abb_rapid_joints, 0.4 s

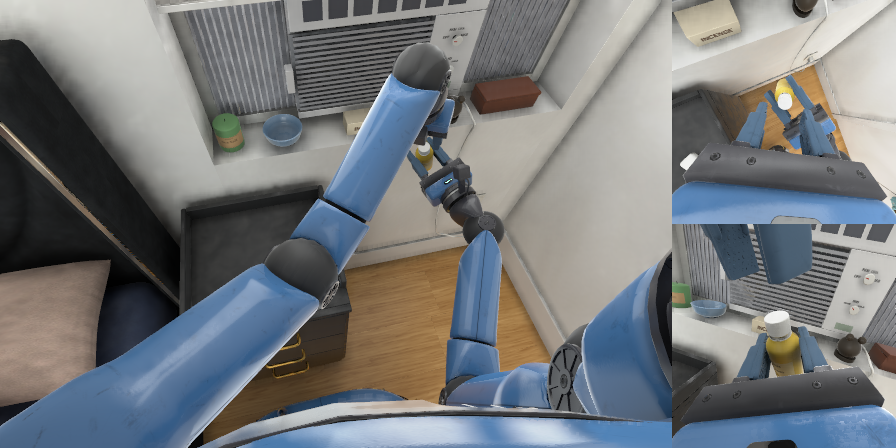R joints 27 -1 101 83 -40 79, 610 -321 818, 97 23 5, 20 -90 38, 40. L joints -46 54 66 0 -94 -166, 570 -294 898, 31 -32 -90, -55 -83 10, 47. Torso joints 491. Camera 98 -15 1403, 53 -12 -84, -22 -98 0
T_ROB_R: MoveAbsJ [26.6,-1.0,100.5,82.8,-40.3,79.1], vmax, fine, tool0;
T_ROB_R: g_MoveTo 40.5;
T_ROB_L: MoveAbsJ [-46.2,54.1,65.9,-0.1,-93.9,-166.2], vmax, fine, tool0;
T_ROB_L: g_MoveTo 46.5;
Set_torso [490.6];

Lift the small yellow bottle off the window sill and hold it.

T_ROB_R: MoveAbsJ [26.7,-1.3,100.7,83.4,-40.3,77.9], vmax, fine, tool0;
T_ROB_R: g_MoveTo 30.9;
T_ROB_L: MoveAbsJ [-46.2,54.0,66.0,-0.1,-93.8,-166.2], vmax, fine, tool0;
